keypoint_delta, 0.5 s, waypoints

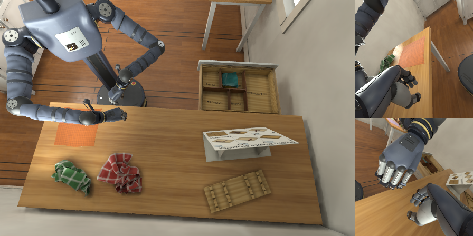R -346 954 315, -1 100 5, 88 -2 48, 20, tips 15 29 125, 21 64 125, 4 64 126, -12 64 121, -27 67 110. L -362 955 431, 1 100 -7, 88 2 48, 21, tips 15 -29 124, 21 -64 125, 4 -65 125, -13 -65 122, -28 -67 110. Base. Camera 1202, 1 95 30, 100 -1 0

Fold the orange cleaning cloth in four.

R500500500505500503497500498t501500500i500500500m500500499r500500500l500500500 L500500500501500501501500500t500500500i500499500m500500500r500500500l500500500 B474503348
